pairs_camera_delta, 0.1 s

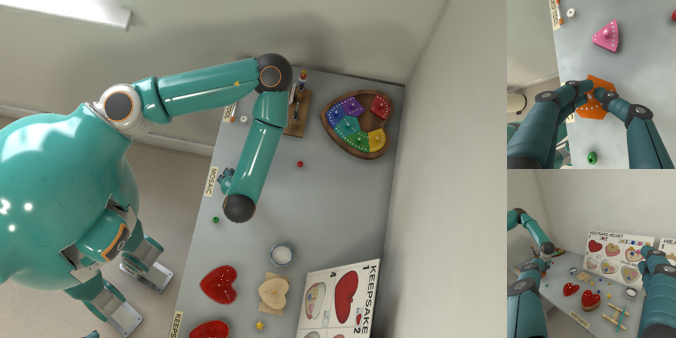R -273 378 1149, 92 -32 22, 38 87 -32, 126, tips 0 -75 146, 12 74 147, -12 74 147. L -42 28 1633, -4 -24 97, 84 51 17, 3, tips 0 11 145, 12 -6 145, -12 -12 147. Base. Camera 1592, 2 -36 -93

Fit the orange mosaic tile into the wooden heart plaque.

R: position x=+0 y=+0 z=+0 | L: position x=+1 y=-1 z=-1 grip=-3 thumb thumb_x=+0 thumb_y=-3 thumb_z=-1 index index_x=+0 index_y=+0 index_z=+0 middle middle_x=+0 middle_y=+5 middle_z=-2 | base forward=+0 left=+0 turn_left=+0.0
